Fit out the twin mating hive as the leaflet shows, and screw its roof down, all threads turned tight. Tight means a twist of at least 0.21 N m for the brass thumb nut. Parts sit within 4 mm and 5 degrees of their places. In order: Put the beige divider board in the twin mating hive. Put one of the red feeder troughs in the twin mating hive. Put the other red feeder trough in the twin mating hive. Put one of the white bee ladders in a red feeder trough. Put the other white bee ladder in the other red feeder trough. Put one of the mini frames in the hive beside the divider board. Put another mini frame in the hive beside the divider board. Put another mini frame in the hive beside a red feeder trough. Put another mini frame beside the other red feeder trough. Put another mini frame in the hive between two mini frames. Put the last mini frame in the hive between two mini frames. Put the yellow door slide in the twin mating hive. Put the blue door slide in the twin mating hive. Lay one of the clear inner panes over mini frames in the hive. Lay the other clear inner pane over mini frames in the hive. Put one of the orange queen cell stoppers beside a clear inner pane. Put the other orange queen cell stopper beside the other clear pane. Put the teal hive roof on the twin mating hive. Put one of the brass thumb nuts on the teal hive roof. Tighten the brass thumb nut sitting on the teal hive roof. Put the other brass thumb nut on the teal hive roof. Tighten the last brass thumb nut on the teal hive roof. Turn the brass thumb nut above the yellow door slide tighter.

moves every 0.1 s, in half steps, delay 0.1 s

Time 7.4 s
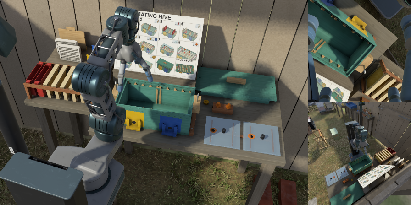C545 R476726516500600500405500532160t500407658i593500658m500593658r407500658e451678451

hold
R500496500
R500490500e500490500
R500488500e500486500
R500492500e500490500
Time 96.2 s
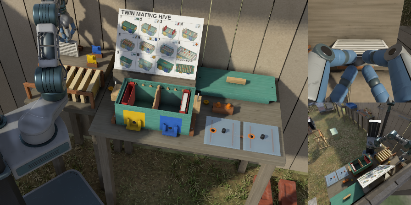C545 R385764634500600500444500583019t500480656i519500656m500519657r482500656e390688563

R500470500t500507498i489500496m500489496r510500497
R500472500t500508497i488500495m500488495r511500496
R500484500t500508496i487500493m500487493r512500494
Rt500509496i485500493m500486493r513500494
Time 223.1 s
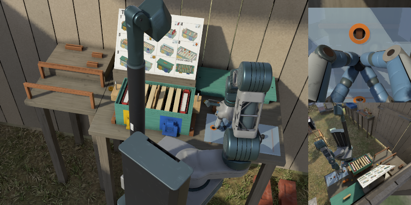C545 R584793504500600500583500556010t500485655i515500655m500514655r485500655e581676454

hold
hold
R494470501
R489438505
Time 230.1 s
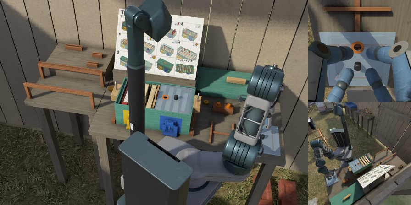C545 R618784498499600500583501556035t500473658i528500658m500527657r472500658e588676447

R560534479
R533518492
R511506498
hold
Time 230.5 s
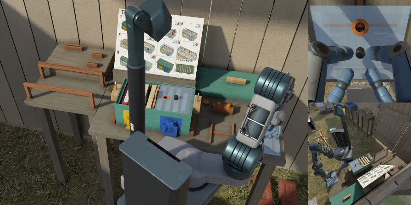C545 R628790495500600500583500556035t500473658i528500658m500527657r472500658e595680449

hold
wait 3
R499500502
hold
hold
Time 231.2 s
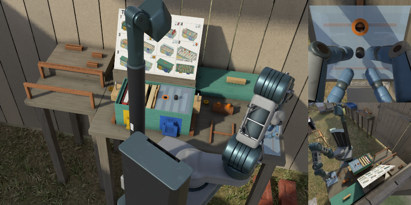C545 R628789495500600500583500556035t500473658i528500658m500527657r472500658e595680449

hold
R497520500t500501500i499500500m500499500r501500500
R493540502
R495542504
R499532502
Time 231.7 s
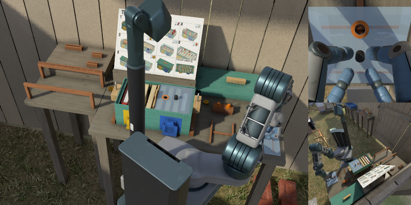C545 R627794495500600500583500556034t500474658i527500658m500527657r473500658e596681451

R500518500
hold
R500502500
Rt500499500
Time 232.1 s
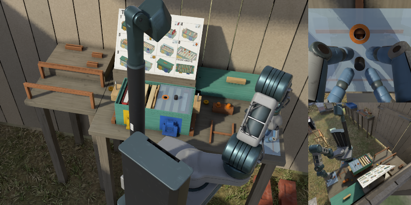C545 R627798495500600500583500556033t500474658i527500657m500526657r473500657e598682453

Rt500506500i494500500m500494500r506500500
Rt500506498i492500497m500493497r508500497
Rt500516493i477500489m500477489r523500489
Rt500524486i465500477m500465477r535500477
Rt500522486i467500476m500466476r533500476
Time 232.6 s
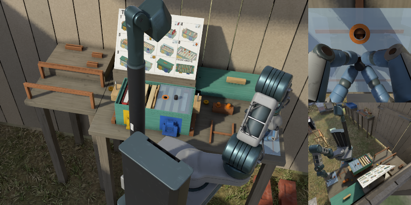C545 R627798495500600500583500556012t500484654i515500654m500516654r484500654e598682453

Rt500519488i469500478m500469478r531500478
R500496500
R500486500
R500474500
R500470500
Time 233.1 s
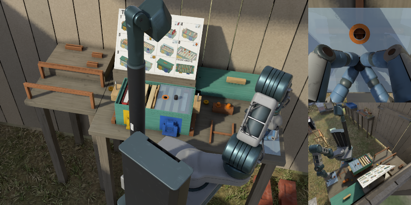C545 R627797495500600500583500556011t500485654i515500653m500515653r485500653e597682453

R500472500
R500482500
hold
hold
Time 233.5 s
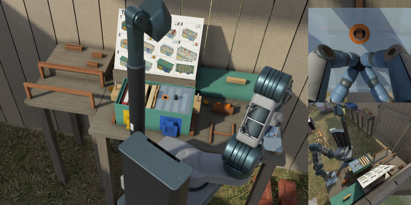C545 R627792495500600500583500556011t500485654i515500653m500515653r485500653e595680450

hold
R477480508500486500500
R453462513500472500500
R438452517500464500500
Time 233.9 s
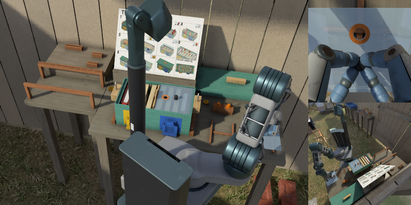C545 R624789496500600500579500561011t500485654i515500653m500515653r485500653e594679450

R438450517500462500500
R440448518500462500500
R438450517499460502500
R438450517499460502500
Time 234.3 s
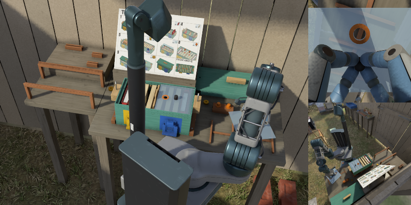C545 R611778500501600501559499581011t500485654i515500653m500515653r485500653e586676444

R438450517500462500500
R437450518500462500500
R437450518499460502500
R438450517499460502500
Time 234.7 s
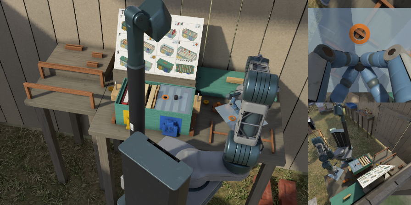C545 R598768504501600501533499594011t500485654i515500653m500515653r485500653e582674440

R438448517500462500500
R438448517500462500500
R437452518499462502500
R440458518499462502500
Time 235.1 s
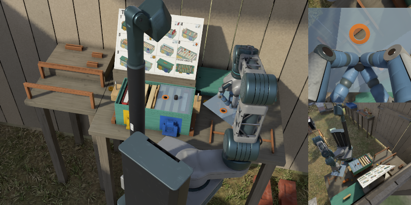C545 R584757508501600501505499600011t500485654i515500653m500515653r485500653e580674437

R440462518500460500500
R438470517500460500500
R437480518499462502500
R437488518499462502500
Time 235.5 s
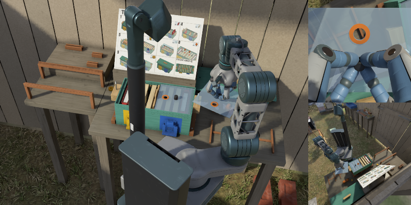C545 R571750511500600500476500597011t500485654i515500653m500515653r485500653e579674440

R437494518500460500500
R438496517500462500500
R438498517500462500500
R440500518500462500500
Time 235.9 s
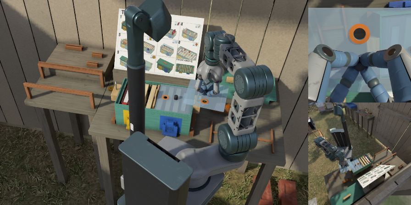C545 R558748515500600500449500586011t500485654i515500653m500515653r485500653e577674446

R438500517500460500500
R438500517499460502500
R438500517499462502500
R440500518502462501500
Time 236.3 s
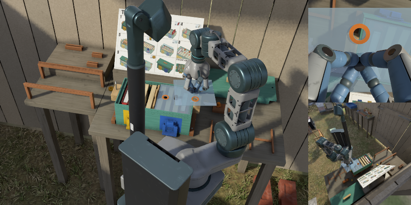C545 R545748519500600500426501568011t500485654i515500653m500515653r485500653e574674453

R438498517502462501500
R438498517500462500500t500518489r531500477
R437500518500460500500
R437504518500460500500
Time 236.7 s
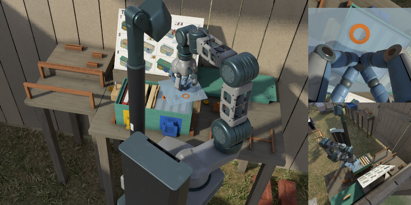C545 R531748523501600500410501544011t500485654i515500653m500515653r485500653e569674461

R438506517502462501500
R438508517502462501500
R438512517500462500500
R440514518500462500500
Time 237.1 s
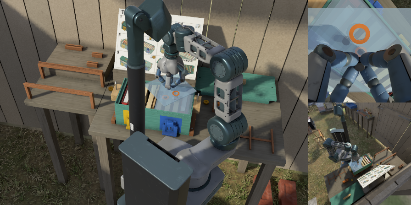C545 R518750527500600500401500516011t500485654i515500653m500515653r485500653e562675469

R440516518499460502500
R438518517499460502500
R438518517502462501500e460518535
R438518517502462501500
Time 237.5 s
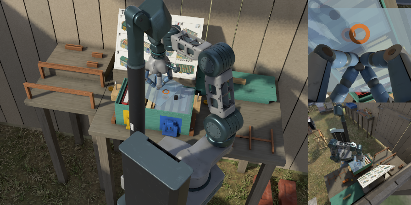C545 R505754531500600499401500487011t500485654i515500653m500515653r485500653e554677478

R439518515502462501500
R437520518500462500500
R438520517500462500500
R447520515502466501500
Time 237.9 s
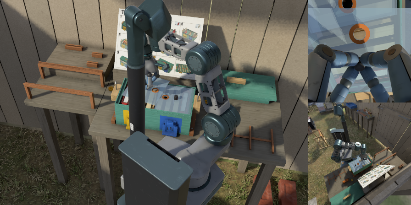C545 R491758535501600499409500460011t500485654i515500653m500515653r485500653e544681485

R456522512502472501500
R475514507502484501500
R492504501
hold
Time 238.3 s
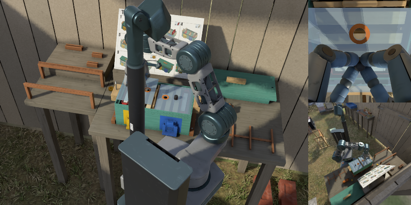C545 R483762537500600500417500445011t500485654i515500653m500515653r485500653e537684489

hold
hold
hold
hold
R503500500
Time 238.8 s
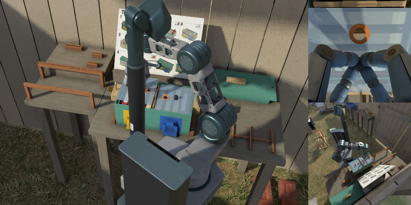C545 R484762537500600500417500445011t500485654i515500653m500515653r485500653e537684489

hold
R501498498
hold
hold
R498508499t500517490i469501477m500469477
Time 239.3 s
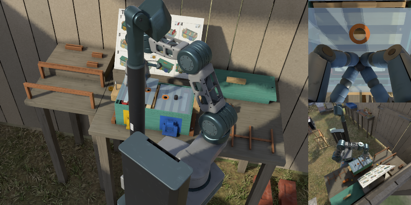C545 R484762537500600500417500445011t500485654i515500653m500515653r485500653e537684489

R498516499
R498522499
R500524500
R501522498
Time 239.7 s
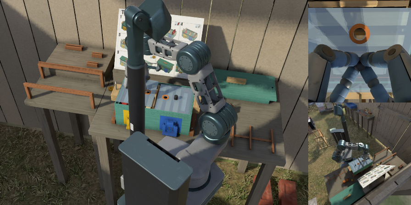C545 R484766537500600500417500445011t500485654i515500653m500515653r485500653e536684489

R501518498
R500510500500498500500
R500504500
hold
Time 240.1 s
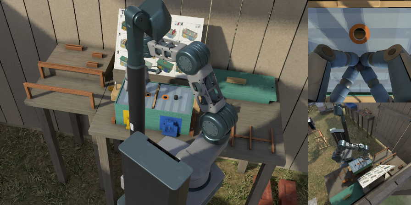C545 R484769537500600500417500444011t500485654i515500653m500515653r485500653e536685490

hold
Rt500509496i483500490m500483490r517500490
Rt500500499i499500500m500499500r500500499
Rt500498500i502500500m500502500r498500500
Rt500496500i504500500m500504500r496500500
Rt500493501i508500501m500507501r493500501
Rt500490502i511500502m500510502r490500502
Rt500492503i509500503m500509503r492500503
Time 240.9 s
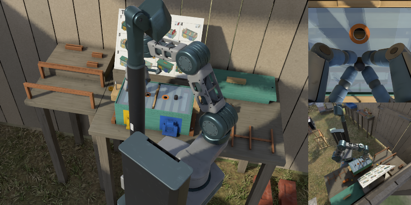C545 R484769537500600500417500444020t500480654i519500654m500519654r480500654e536685490

Rt500495502i506500502r494500502
R501490498500502500500t500496502i505500502m500505502
R504470501t500496502m500505502r498500501
R519456501500508500500t500498501i502500501m500502501
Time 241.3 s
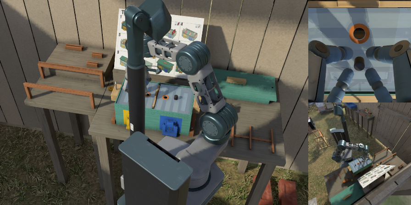C545 R484768536500600500417500445037t500472657i528500657m500528657r472500657e536685490

R540454502500518500500
R564462505500528500500
R578468505500534500500i499500500
R585478505498538499500
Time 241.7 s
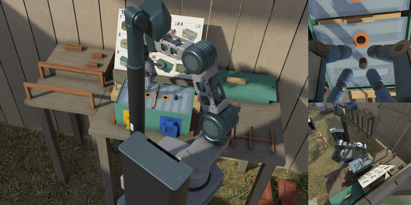C545 R492759537500600501411500455041t500470658i530500658m500530658r471500657e542682486

R587488507498540499500
R587498507500540500500
R585502505500540500500
R585502505500538500500
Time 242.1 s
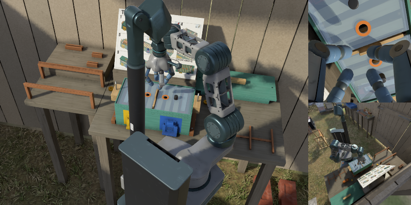C545 R510756538500600500402500483041t500470658i529500658m500530658r471500657e553679481

R587502507500538500500
R588504505498540499500
R588504505498540499500
R585502505500538500500
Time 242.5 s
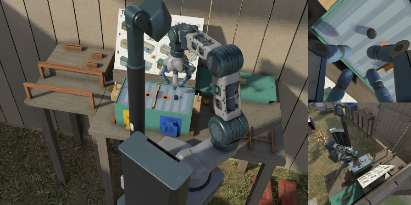C545 R529757539500600500401500512041t500470658i529500658m500530658r471500657e562678476

R585502505500538500500
R587504507501540498500
R587506507501540498500
R587512507498538499500
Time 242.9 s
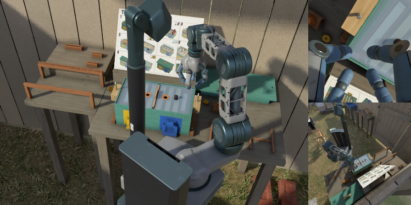C545 R547758540500600500408499540041t500470658i529500658m500530658r471500657e568677473

R585520505498538499500
R582538506500538500500
R581562505501536498500e526518512
R575580506501534498500
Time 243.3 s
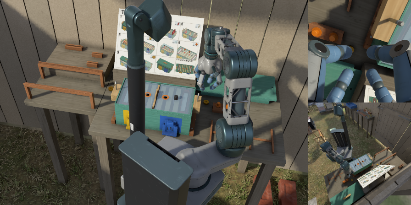C545 R565762541500600500424500565041t500470658i529500658m500530658r471500657e573678472

R565590506500530500500
R552584503500524500500
R540566502503518500500
R527542500503512500500
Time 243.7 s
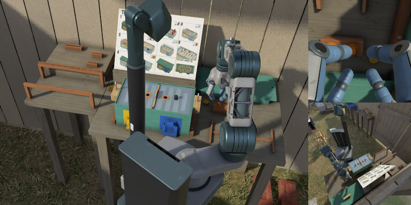C545 R580780542500600499440500580041t500470658i529500658m500530658r471500657e578683478

R512518501
R502504501
hold
hold
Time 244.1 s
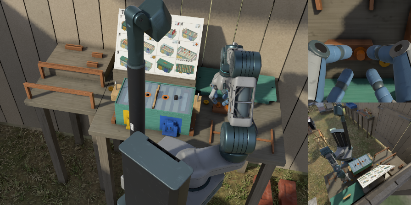C545 R583786542500600500444500583041t500470658i529500658m500530658r471500657e580684480

hold
hold
R499500502
hold
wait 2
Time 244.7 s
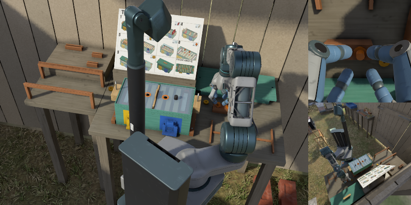C545 R583786543500600500444500583041t500470658i529500658m500530658r471500657e580684480

R498510499t500506500i495500500m500495500r505500500
R498522499t500508497i490500497m500490496r509500497
R498528499t500504500i496500500m500496500r504500500
R498526499t500507497i490500496m500490496r509500496
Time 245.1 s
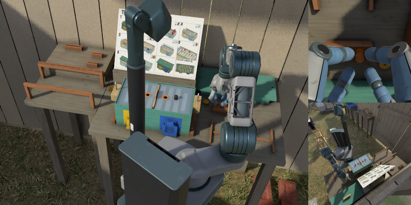C545 R583789543500600500444500583029t500476657i523500656m500524656r476500656e580685481

R498522499t500498501i502500501m500502501r498500501
R500516500t500498500m500502501
R500510500t500497501
R500502500500502500500t500499501r498500501
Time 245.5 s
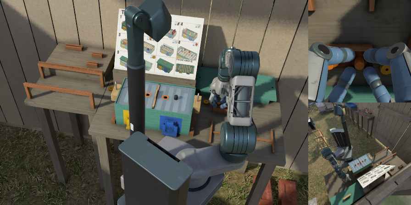C545 R583793542500600500444500583028t500476657i523500657m500523657r476500656e580686483

hold
hold
Rt500506500i495500500m500495500r505500500
Rt500512499i489500500m500489500r511500500
Rt500512499i489500500m500489500r511500500
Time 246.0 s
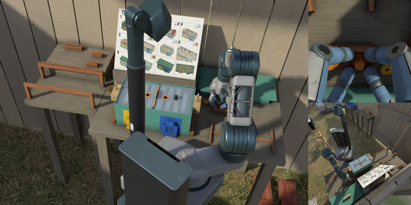C545 R583793542500600500445500583028t500476658i524500657m500523657r476500657e580686483

Rt500505500i495500500m500495500r504500500
Rt500499500i498500500m500501500
Rt500510495i486500492m500484492r515500492
Rt500519489i473500483m500472482r528500483
Rt500523486i467500477m500466476r533500477
R500498500t500521486i469500478m500467477
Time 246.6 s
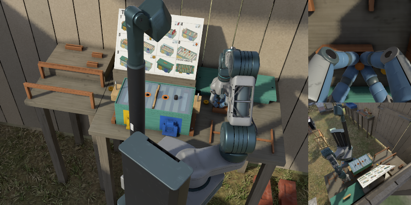C545 R583793542500600500445500583010t500486657i514500657m500515657r485500657e580686483

R500482500t500521487m500468478r531500479
R500466500t500520487
R501460498t500521487m500468477r531500478
R502462501
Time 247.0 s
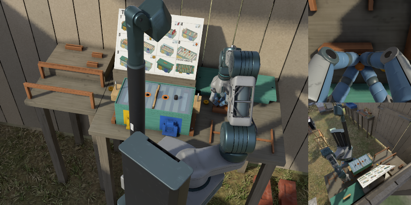C545 R583790542500600500445500583009t500487656i514500657m500515657r486500657e580685482

R500478500
R500492500
hold
hold
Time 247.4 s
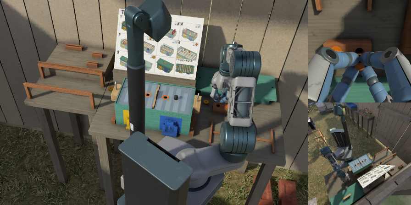C545 R583784542500600500445500583009t500487656i514500657m500515657r486500657e580684479

R484476495
R466448492
R453424490
R445412490
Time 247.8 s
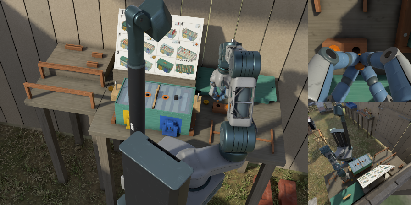C545 R579779542500600500445500583009t500487656i514500657m500515657r486500657e578682477

R438410489
R432412488
R422426485
R409444483
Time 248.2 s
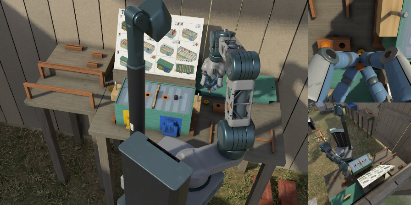C545 R567760539500600501445499583009t500487656i514500657m500515657r486500657e574677469

R398464480
R393478481
R391486480
R391492480
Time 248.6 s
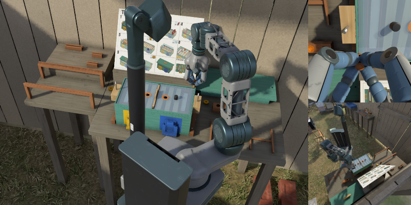C545 R546752536500600501445500583009t500487656i514500657m500515657r486500657e569675468

R395508480
R403524481
R422532485
R447530488
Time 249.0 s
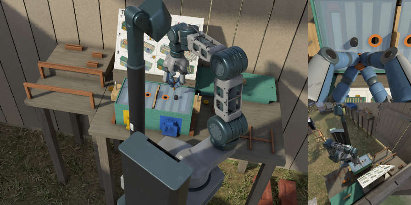C545 R523753532500600500445500583009t500487656i514500657m500515657r486500657e562676472

R475518494
R493506500
R500500500
hold
